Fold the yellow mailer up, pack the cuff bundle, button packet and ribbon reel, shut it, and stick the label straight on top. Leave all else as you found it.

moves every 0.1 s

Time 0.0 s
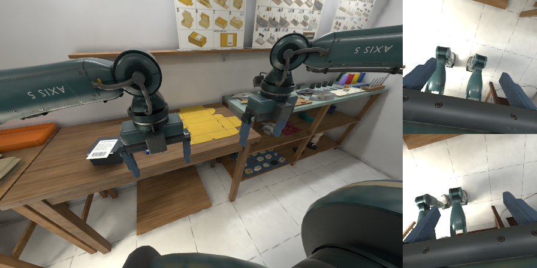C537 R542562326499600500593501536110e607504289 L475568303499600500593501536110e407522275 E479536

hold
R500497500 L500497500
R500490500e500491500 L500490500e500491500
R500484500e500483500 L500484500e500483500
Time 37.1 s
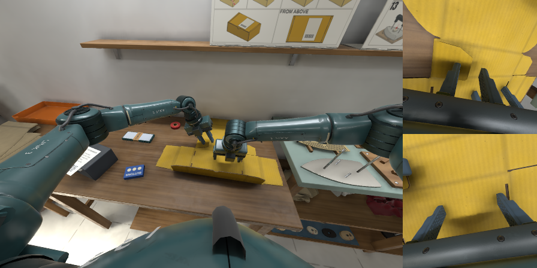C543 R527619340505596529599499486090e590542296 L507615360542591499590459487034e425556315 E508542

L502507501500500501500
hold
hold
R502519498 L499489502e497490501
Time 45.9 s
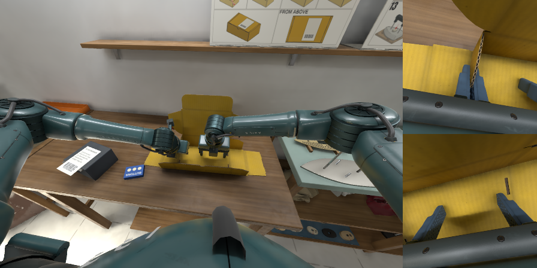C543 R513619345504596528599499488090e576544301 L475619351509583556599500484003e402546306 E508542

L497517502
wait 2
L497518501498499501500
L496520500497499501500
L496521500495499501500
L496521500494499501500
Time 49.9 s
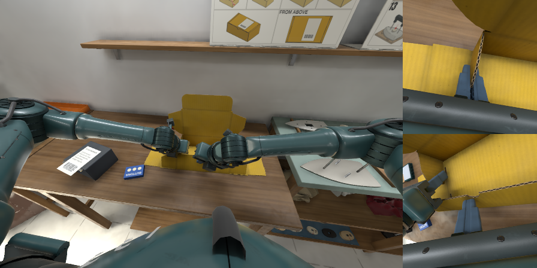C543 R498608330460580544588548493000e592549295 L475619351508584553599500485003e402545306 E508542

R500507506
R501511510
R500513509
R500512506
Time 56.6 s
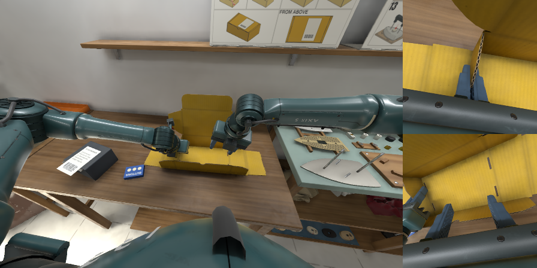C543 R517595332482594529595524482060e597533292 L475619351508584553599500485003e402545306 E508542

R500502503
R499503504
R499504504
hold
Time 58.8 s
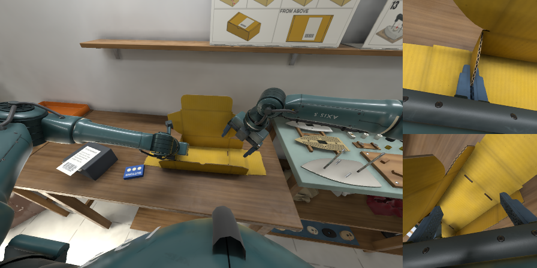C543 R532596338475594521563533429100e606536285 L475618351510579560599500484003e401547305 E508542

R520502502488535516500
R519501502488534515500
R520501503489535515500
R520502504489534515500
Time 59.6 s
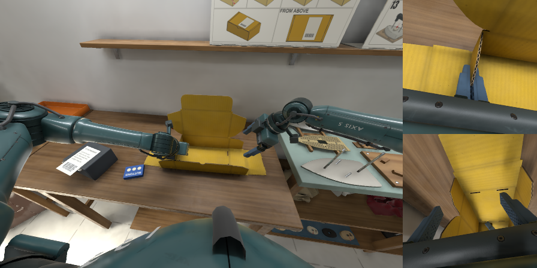C543 R544600344458588524483519403100e617544275 L475618351510579560599500484003e401547305 E508542

R486530512
R487528509500500500483e488509512 L495519498497499502500
R493520503
R499511496500500500478
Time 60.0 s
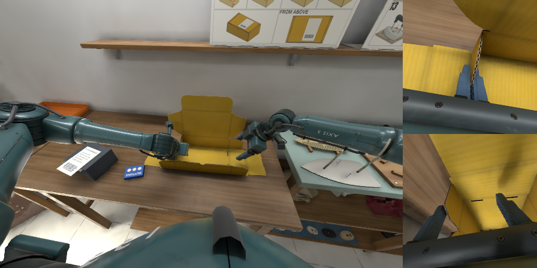C543 R540612347458588524483519403083e612548280 L475619351509579560599500484003e401547305 E508542

R502505492
R502501491500500499486
R501500492
R498500493500500499489
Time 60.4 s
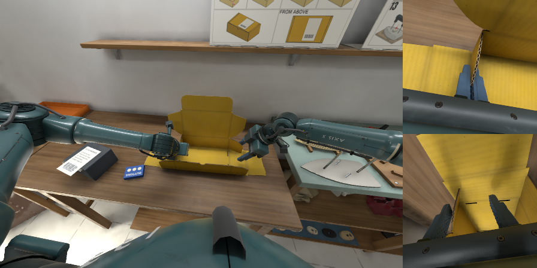C543 R540612343459588525483519403061e614548278 L475619351509579560599500484003e401547305 E508542

R496500494499500499500
R495500495499500498487
R492501496
R489501496500499498493
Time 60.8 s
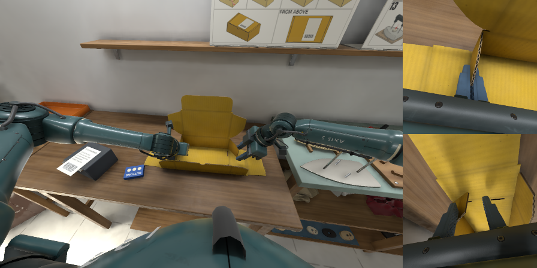C543 R538611341461589525483520403040e614547278 L474619351509579560599500484003e401547305 E508542

R483501495499500497500
R478500495499500497507
R475501497500500497500
R475502501501500497508
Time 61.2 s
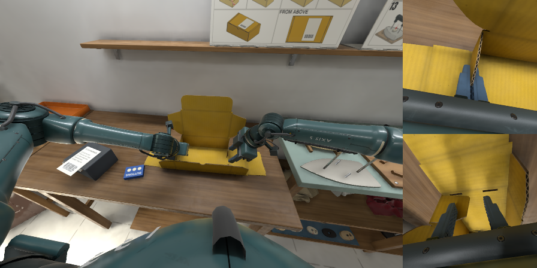C543 R529611338465590525484520403051e609547283 L474619351509579560599500484003e401547305 E508542

R475502506502501497500e479496518
R477502511503501497507
R481503516503501498500
R486503518503501499500
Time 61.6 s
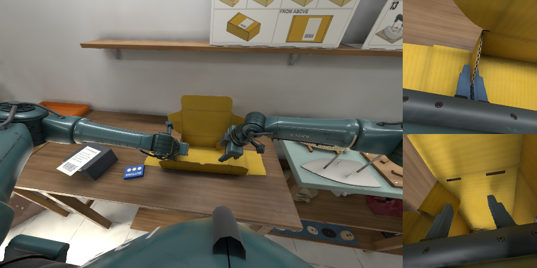C543 R520612343469591529483525405060e601546289 L475618351509579560599500484003e401547305 E508542

R492502512
hold
hold
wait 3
R500502502
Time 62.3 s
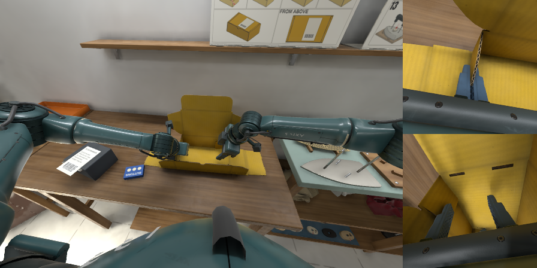C543 R519612345469590530483526405060e598546291 L475618351509579560599500484003e401547305 E508542

hold
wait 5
R500501501
hold
R501498500
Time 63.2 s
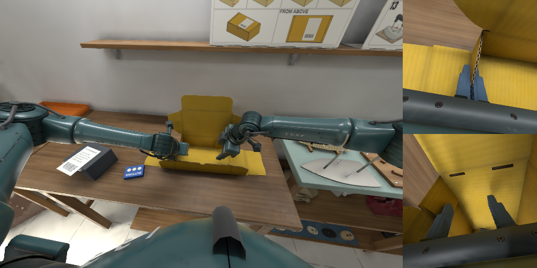C543 R519612345469590530483526405060e599546291 L475618351509579560599500484003e401547305 E508542

R502489496
R504480492
R505472490498499500500
R507471488496499500512
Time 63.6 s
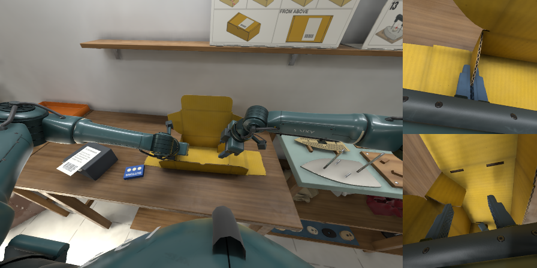C543 R520604341469590530483525405060e602542289 L474618351509579560599500484003e401547305 E508542

R511478475494498499500
R515491460491497498500
R518500451489497498500e523492480
R518503451489497498500
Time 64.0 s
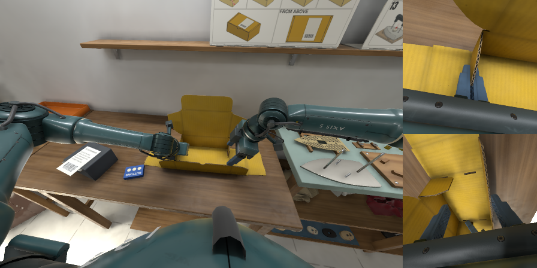C543 R526598326470593519487515402072e610538283 L474618351509579560599500484003e401547305 E508542

R511504468
R504503488497499499500
hold
hold
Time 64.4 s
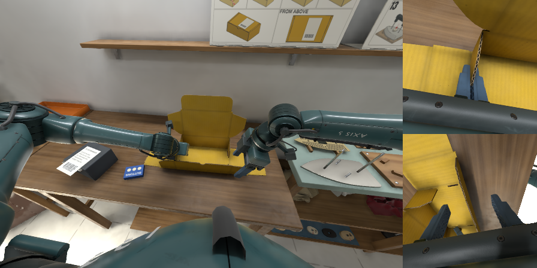C543 R529598317471595513489510401072e613537279 L475618351509579560599500484003e401547305 E508542

R508504479495499499500
R515509460492497498500
R513519464493498499500
R506528481495499500500
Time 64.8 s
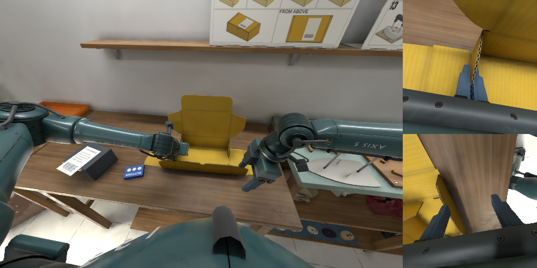C543 R534602306472596505491503400072e618539274 L474618351509579560599500484003e401547305 E508542

R503532494
R504528503499499501500
R507516512500500504500
R510505520500500506503
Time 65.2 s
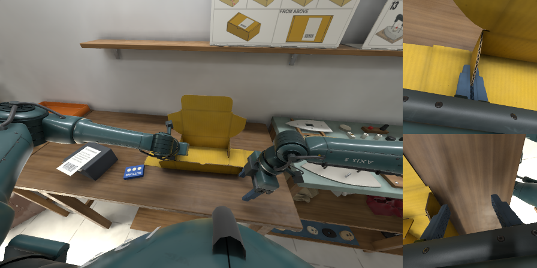C543 R536613306469595503492500400072e619545272 L475618351509579560599500484003e401547305 E508542

R507499524500500505500
R502498525500500504500e498499503
R495498526501500503500e494498509
R490498525501501502492
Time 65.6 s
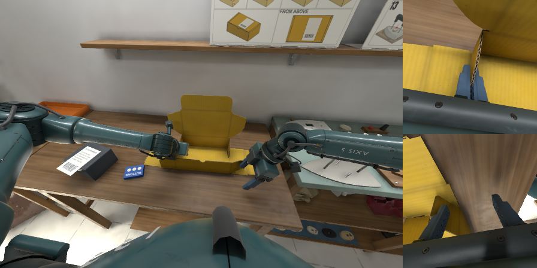C543 R537612315463593503493500400075e618545273 L475618351510579560599500484003e401547305 E508542

R485498522
R482499518500500500485
R483500514500500499500
R486501512500500498471
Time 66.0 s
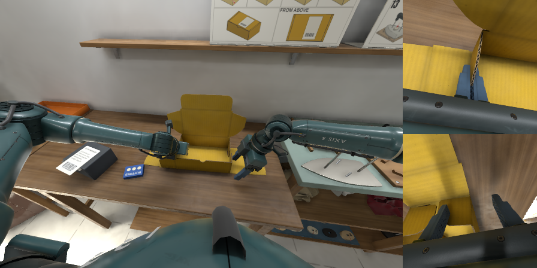C543 R531610322463593503492500400071e612545280 L474618351509579560599500485003e401547305 E508542

R488501510498499499500
R488501508497499500468
R487501505497499499500
R485501503497499499479
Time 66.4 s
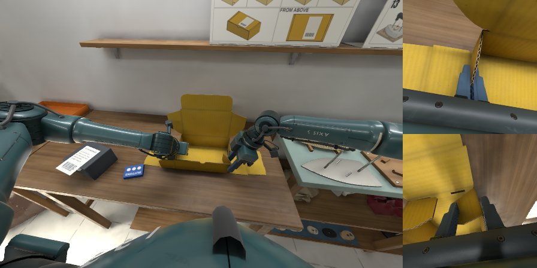C543 R526610325464593500493497400035e607545285 L474618351509579560599500485003e401547305 E508542

R485502501498499498500
R486503499498499498490
R488503497498499498500
R491502496498500498500
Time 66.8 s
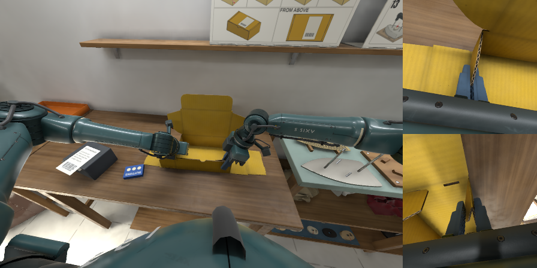C543 R520610325467594497494494400017e601545289 L474618351509579560599500485003e401547305 E508542

R496502497499500498500
hold
hold
hold
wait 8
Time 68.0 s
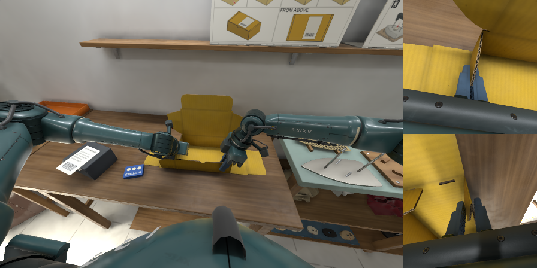C543 R519611323468595496494494400017e600545290 L474618351509579560599500485003e401547305 E508542

hold
R500501502500500500511
R500499502501500500500
R501496503502501500513
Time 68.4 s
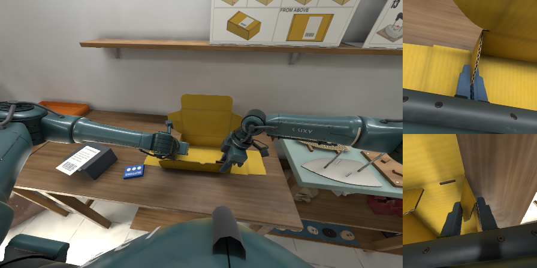C543 R519610324468595497494495400032e601544290 L474618351509579560599500485003e401547305 E508542

R504488505506502499500
R507480507509503499500
R508472507509501499500
R511470505507497499464e510479491
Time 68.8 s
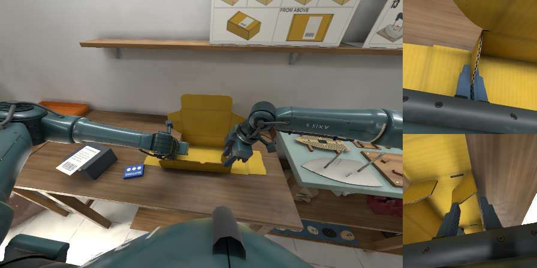C543 R522600326469595509492507401035e604539287 L474618351509579560599500485003e401547305 E508542

R520477505506483497500e511486490
R529488506506470495500e512494489
R534496508506463493500
R535499508506461493500
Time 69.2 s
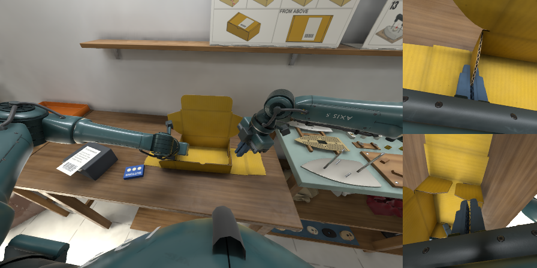C543 R534596328473596506535515408000e610536282 L474618351509579560599500485003e401547305 E508542

R535501506505461493500
R537505505505461492500
R540511503504461490500
R543516501503461489500
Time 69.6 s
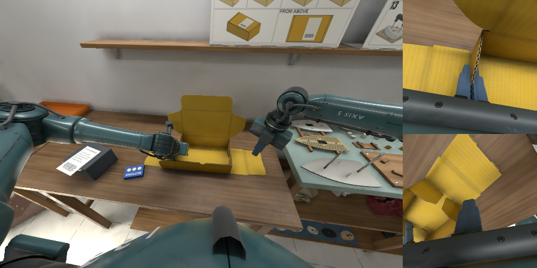C543 R551598329484599500581513443000e614537278 L474618351509579560599500485003e401547305 E508542

R545521499503462489500
R545524499503464489500e510502488
R535528499502471491500
R523530500502480494500
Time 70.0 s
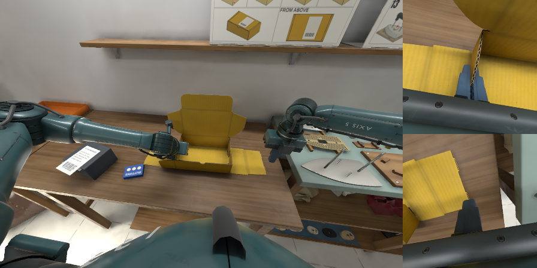C543 R568608328498600499599502486000e618538274 L474618351509579560599500485003e401547305 E508542

R511533501501490497500
R503531501
R500520501
R499508501
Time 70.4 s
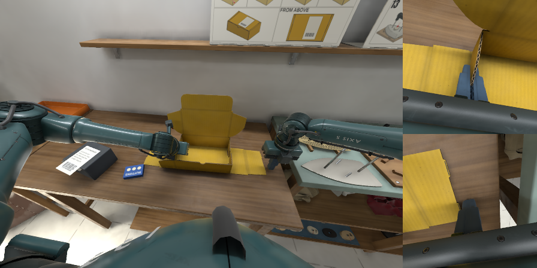C543 R570618328499600500600501492000e618543274 L474618351509579560599500485003e401547305 E508542

R499502502500500500500
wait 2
R500501501
R500503501
R500504501
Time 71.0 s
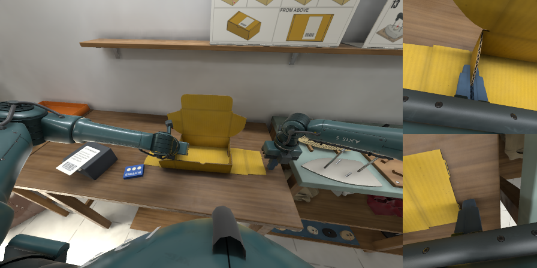C543 R570618328499600500600501492000e618544274 L474618351509579560599500485003e401547305 E508542

R500504501
R500503501
R499503501
R499504502
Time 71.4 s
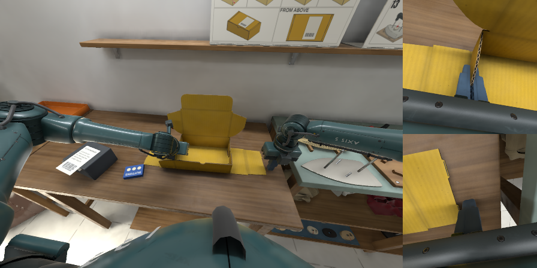C543 R570619328499600500600501492000e618544274 L474618351509579560599500485003e401547305 E508542

R500504502
R500501501
L496519497
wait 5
R499500502
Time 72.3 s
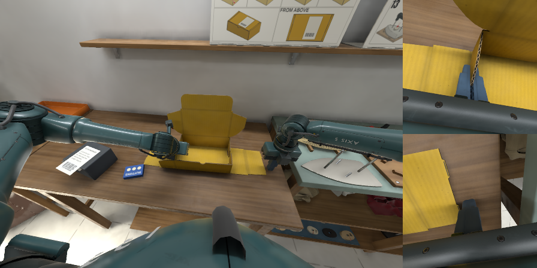C543 R570619328499600500600501492000e618544274 L474618351509579560599500485003e401547305 E508542

hold
R498500502
R497501501
R497501501
